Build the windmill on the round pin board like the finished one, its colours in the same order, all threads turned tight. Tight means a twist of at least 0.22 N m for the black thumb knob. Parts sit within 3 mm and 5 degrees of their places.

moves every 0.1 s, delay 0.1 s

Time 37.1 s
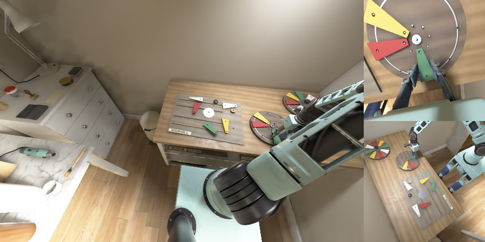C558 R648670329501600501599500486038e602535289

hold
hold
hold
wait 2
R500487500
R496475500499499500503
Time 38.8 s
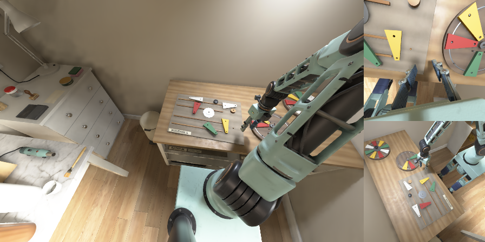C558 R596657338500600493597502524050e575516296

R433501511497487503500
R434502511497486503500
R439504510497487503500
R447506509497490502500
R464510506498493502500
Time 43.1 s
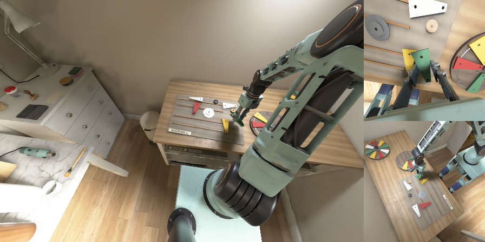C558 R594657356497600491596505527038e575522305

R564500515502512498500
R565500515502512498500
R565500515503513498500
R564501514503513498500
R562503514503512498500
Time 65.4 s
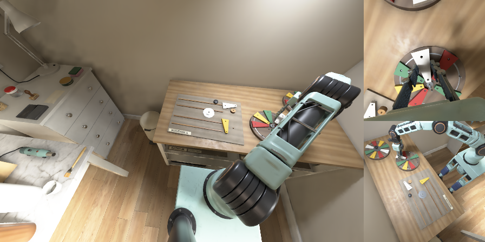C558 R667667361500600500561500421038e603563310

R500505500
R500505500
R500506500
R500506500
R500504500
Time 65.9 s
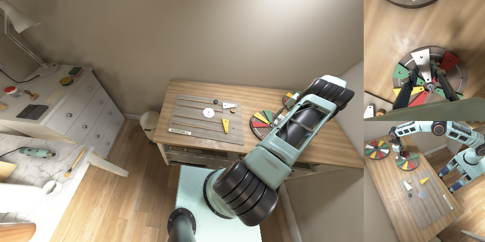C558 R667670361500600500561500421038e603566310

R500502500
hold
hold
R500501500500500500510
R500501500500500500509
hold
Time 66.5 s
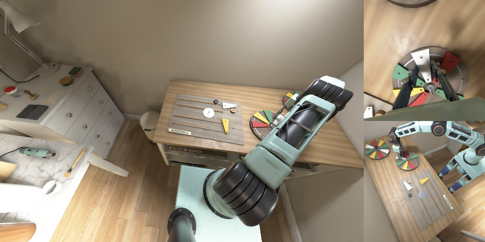C558 R667670361500600500561500421043e603566310

hold
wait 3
R500489500
R498478501500501500508
R486471505501504500500
R470474511502507500500
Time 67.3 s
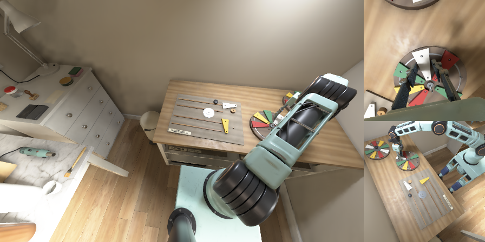C558 R667666361500600500560500420049e603563310

R455481517503510500500
R447491520503512500500e472463505
R443498522503513500500
R442500523504514500500
R442500523504514501500
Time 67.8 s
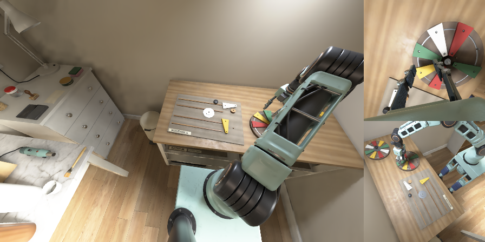C558 R643658370501600505544504410056e589543312

R443500522504513501500
R443500522504513501500
R442500522504513501500
R444501522504513502500
R445502522504513502500
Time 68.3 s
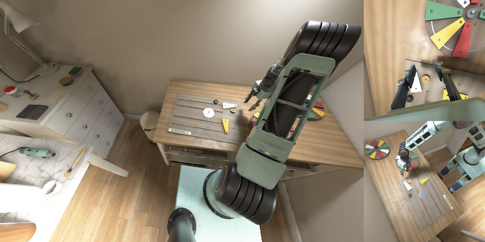C558 R612658383503599513520512403056e571532317

R451504520503511502500
R457507516503509502500
R472510511502507501500
R484511506501504501500
R493507503
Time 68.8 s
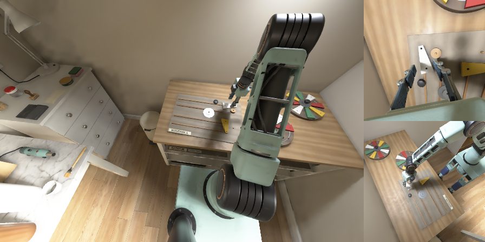C558 R588661393503598518500518402056e557531322

hold
hold
R500500500
hold
hold
R500507499501500499500
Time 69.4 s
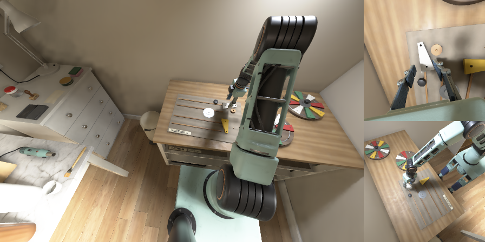C558 R586663393503598518499518402056e556532323

R501514499
R500517500501500500500
R501515501
R501512501
R501510502
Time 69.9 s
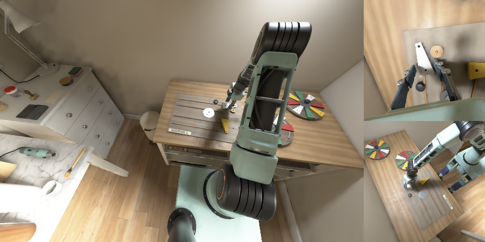C558 R586669393503598520499520402056e557535325

R500506501
R500502500
hold
R500500500500500500481
hold
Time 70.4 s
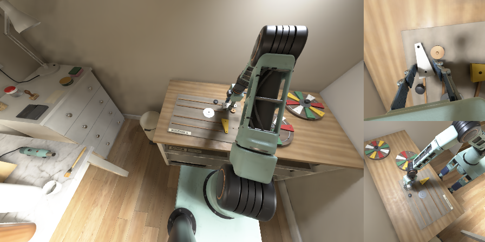C558 R586672394503598520499520402056e558537326

hold
hold
hold
hold
R500489500500500500492
R502477498500499500500
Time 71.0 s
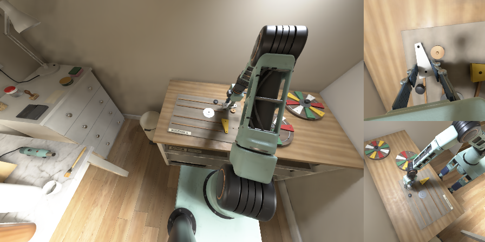C558 R586672394503598520499520402043e558537326

R510469487499496499500
R520470474497492498500
R530480462496488497500
R537490453495486496500
R540498449494485497500
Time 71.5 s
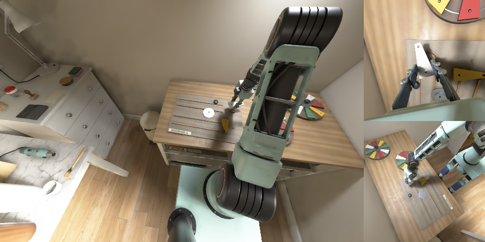C558 R594658384505598517511517402043e560527317

R540500450494484497500
R539501450494484497500
R539500450494484497500
R539501450494485497500
R538503452494485497500
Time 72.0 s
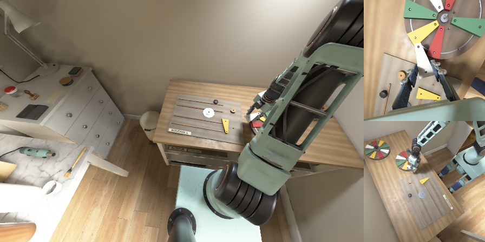C558 R615658356506599509540506409043e573522305

R534508457495487498500
R529513464495489498500
R518516477497493499500
R508516489498496499500
R503510496
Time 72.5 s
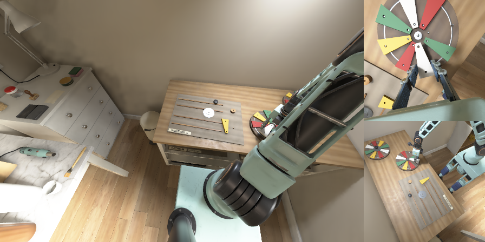C558 R631663335508600503559497420043e584523298

hold
hold
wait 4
R500501501
R499504501500501501500
R499506501
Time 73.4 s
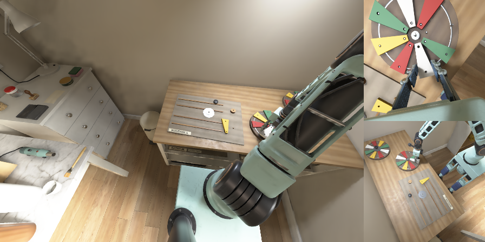C558 R632666334509600502561496420043e585525299

R500505501
R500505501
R500505500
R500506500
R500505500
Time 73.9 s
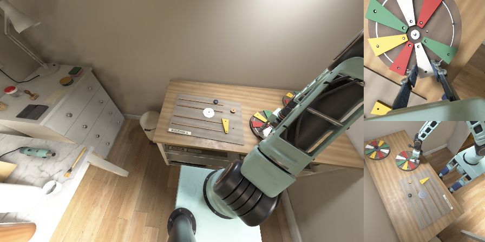C558 R632669335508600502560497420043e586527301

R500504500
hold
hold
R500502500500500500510
R500501500500500500509
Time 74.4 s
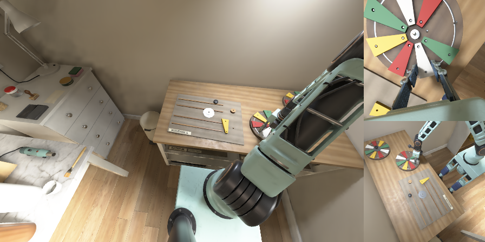C558 R632670335508600502560497420043e587528301

hold
hold
hold
hold
hold
R500490500
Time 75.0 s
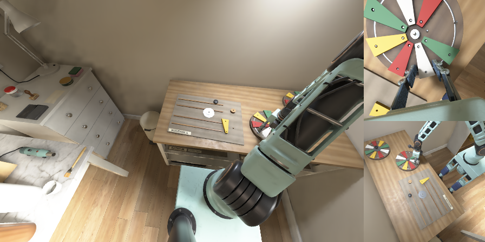C558 R632670335508600502560497420052e587528301

R497479500500499500500e493486490
R485473504499494501500e488482488
R471474508498488503500e485482490
R455483513498482506500e485485495
R446492516498477507500e488491499
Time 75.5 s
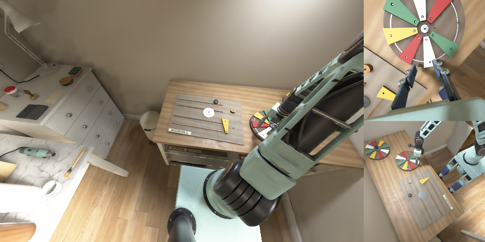C558 R623659337505600501570498428052e582521297

R442499517499475507500
R442500517499475508500
R443501516500476508500
R445502516501477508500
R450505515501479507500
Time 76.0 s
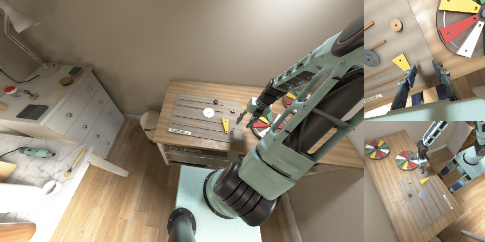C558 R592658346491600499594508466052e577518298

R459508513501482506500
R472511509501488505500
R484511505501493503500
R493507502
hold
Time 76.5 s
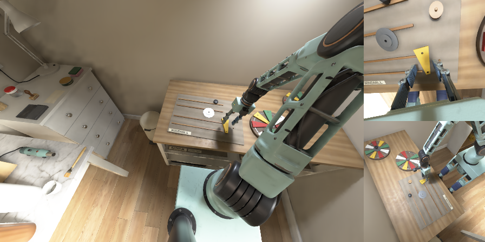C558 R575663352484599497598516491052e576521302

hold
hold
hold
R501507500501500502500
R503513501501500503500
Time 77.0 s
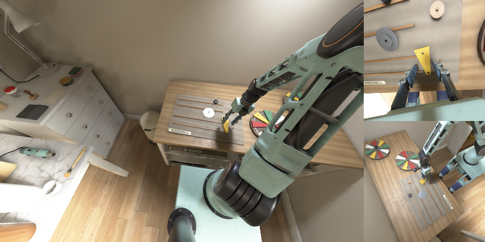C558 R576663352483599498598516491052e577522303

R502515501500501503500
R500514500500501502500
R498512500
R499510500
R499506500
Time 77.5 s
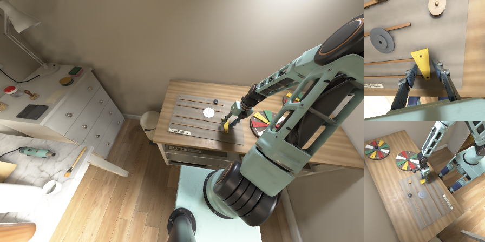C558 R576670352479598499597520490052e582527305

hold
hold
hold
R500500500500500500480
hold
hold
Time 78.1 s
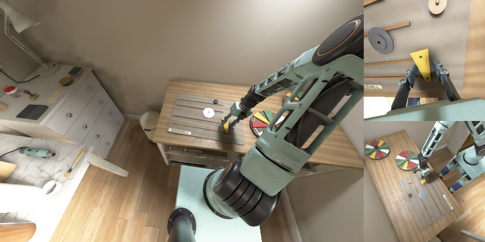C558 R576671352480598499597520490045e582528306

hold
hold
R500500500500500500492
hold
hold
R500489500
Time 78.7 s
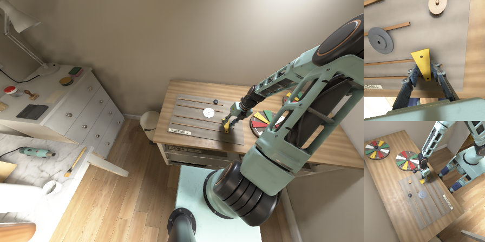C558 R576671352480598499597520490038e582528306

R502477500500502500500
R514469497498511499500
R529470494496522499500
R543480491495532498500
R551491489494539497500
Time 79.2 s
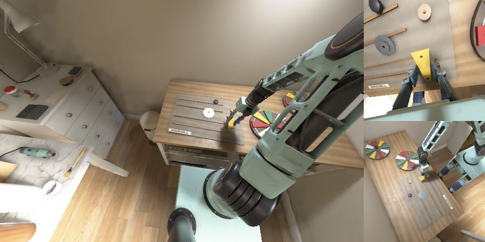C558 R582660351481598500595518473038e579521300

R553497489494541497500
R553499490495541497500
R553500489495541497500
R554500489496541497500
R554500489496541497500
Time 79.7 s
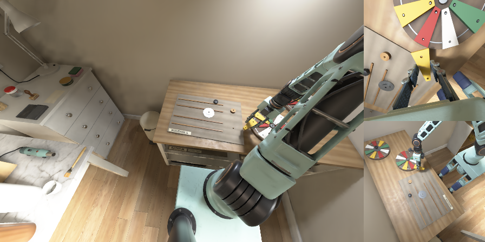C558 R610657344486599502550509414038e582522298

R555500489496542497500
R554500489497542498500
R553500489498541498500
R552502489498540498500
R551504490498539498500
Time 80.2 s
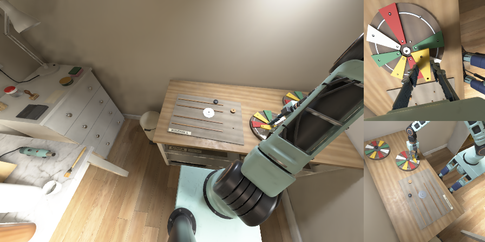C558 R640657338491600504474502403038e589529301

R547508491499536498500e518522503
R540512492500532499500e518523501
R527515494500521499500e514520502
R514516498500511499500
R505510500
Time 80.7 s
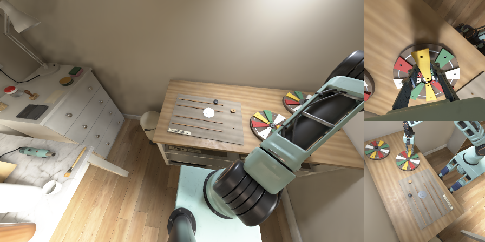C558 R662663333495600506424500436038e598542302

R501503499500501499500
R500499500
hold
hold
hold
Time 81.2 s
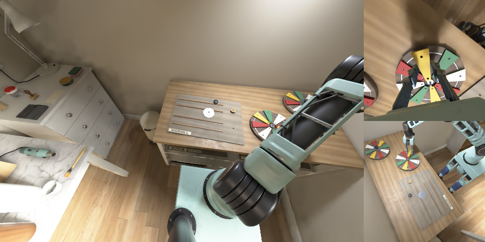C558 R664665333497600506421501439038e599543303

hold
R500501499
R499504499500500501500
R499505499
R499505499
R500506499501500500500
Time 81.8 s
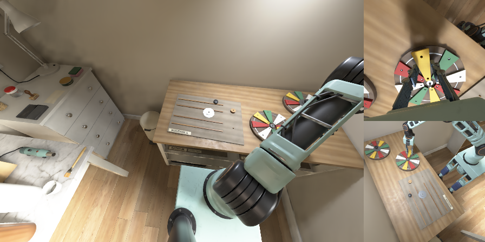C558 R663667333496600506421500439038e599544303

R500506500
R500506500
R500506500
R500505500
hold
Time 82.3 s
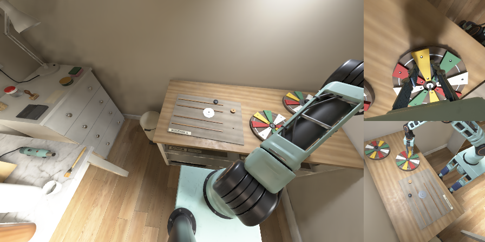C558 R663670332496600507421501439038e601546303

R500502500
hold
hold
R500502500500500500510
R500501500500500500509
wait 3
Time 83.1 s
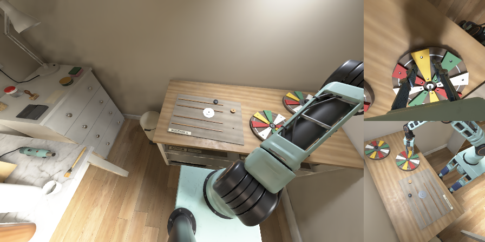C558 R663670332496600507421501439047e601546303

hold
R500488500
R497477502500500500506
R483471507500499500500
R466475513500498500500
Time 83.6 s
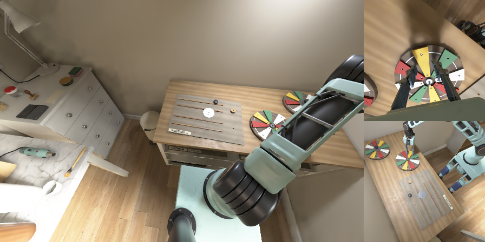C558 R662664333496600507421501439052e599543302

R451484520500497499500
R443493523500496499500
R440499524500496499500
R440500524501496499500
R439500525501496499500
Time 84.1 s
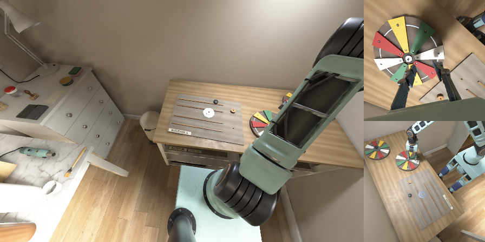C558 R634658345498600508425504434053e582528306

R440500525500496499500
R440500525500496500500
R439500524500496500500
R440500524501496499500
R439500525501496499500
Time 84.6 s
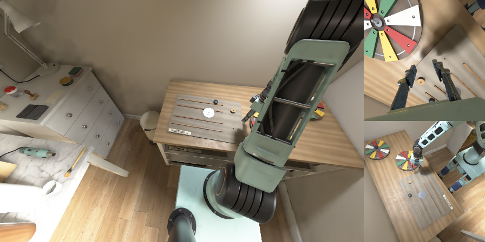C558 R601658358500600508431506428053e563521311

R440500525500496499500
R440501524500496499500
R441501524501496499500
R442501523501496500500
R446503522501497500500
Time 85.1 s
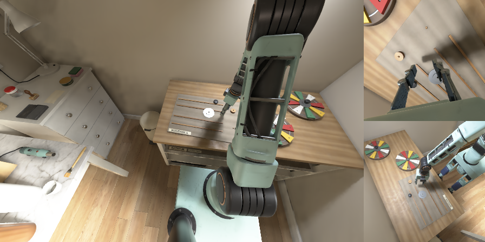C558 R569658372502600510436509423053e543520315

R454507519500497499500
R468510513
R482511508
R493507503501499501500
hold
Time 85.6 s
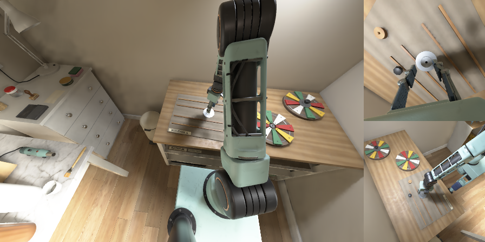C558 R550662379503600509439509421053e529524319

hold
hold
hold
R499507499
R497514498
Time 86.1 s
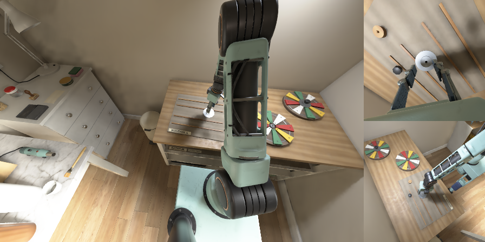C558 R550662380502599510440510421053e530524319

R498516498
R499514499e503507506
R500513499e503507506
R500510501e502506505
R500506501e501503503
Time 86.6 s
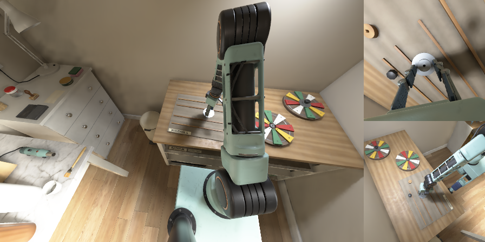C558 R549670379502599510440509421053e531528322

Re501501501
hold
hold
R500500500500500499460
R500500500500500499460
R500500500500500500460
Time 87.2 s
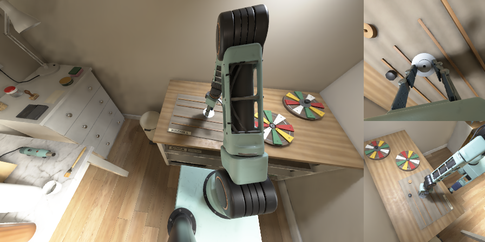C558 R549671379503599510440510421047e531529323

R500500500500500500460
hold
R500500500
hold
hold
R500489500
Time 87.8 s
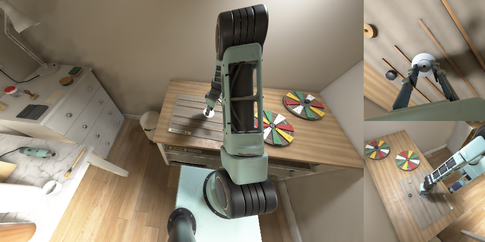C558 R549671379503599510440510421038e531529323

R502476499500501500500
R513466496500503501500
R528464492499505501500
R546474487498508502500
R558487483498511502500
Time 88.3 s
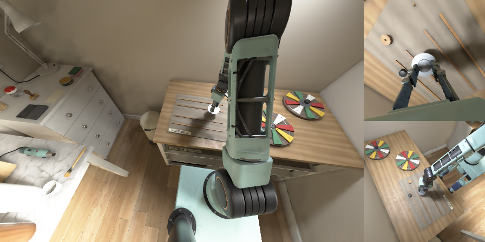C558 R558657377502599510435509424038e532521316

R562497483498511501500
R563499483498511501500
R563500482498512501500e533505501
R563500482498512500500e533507501
R563500482498511500500
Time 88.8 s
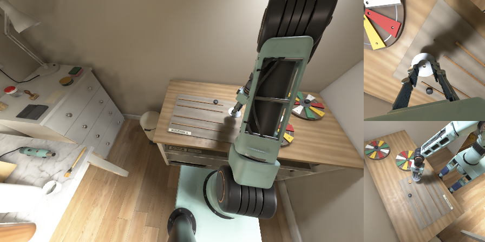C558 R592655366501600506420504440038e549521315

R562500482498511500500
R564500482499512500500
R564500483499512500500
R562500483498511500500
R561501483498511500500
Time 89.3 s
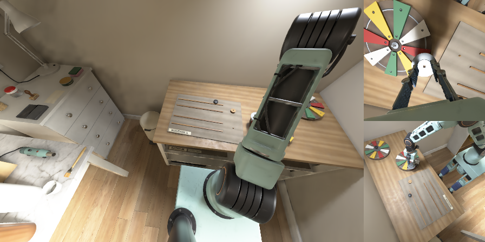C558 R626655356500600502409501458038e567528316

R556504484499510499500
R548508486499509499500
R533511491499506499500
R518513495499503499500
R507508499500501499500
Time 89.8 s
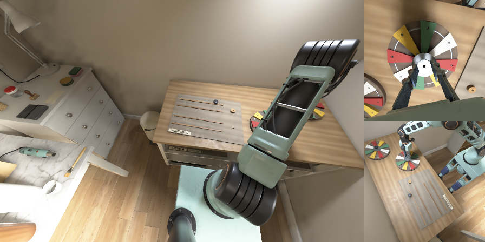C558 R650659349500600499404500473038e583541316

hold
hold
hold
hold
hold
hold
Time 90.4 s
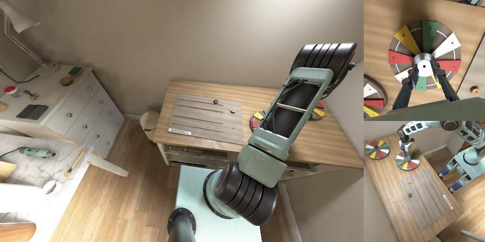C558 R651661349501600499404500473038e584543316

R500501499500500501500
R499503499
R499505499
R499505500
R500505500
R500505500
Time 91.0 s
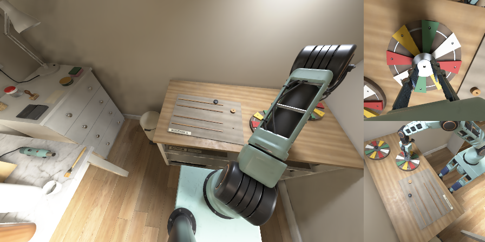C558 R651662348500600499404500473038e585544317

R500505500
R500506500
R500506500
R500505500
R500504500
